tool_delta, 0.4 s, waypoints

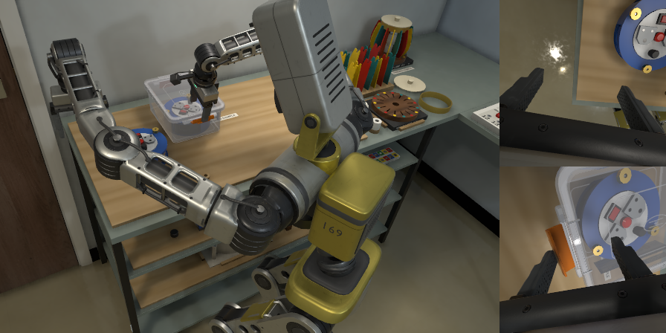R -104 750 1102, -14 96 24, -49 -28 83, 74. L -374 673 867, -1 100 1, 93 1 38, 100. Base. Camera 1705, 5 66 75, 100 -7 0

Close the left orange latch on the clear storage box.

R500510502515501500499 L500500500 B500500500
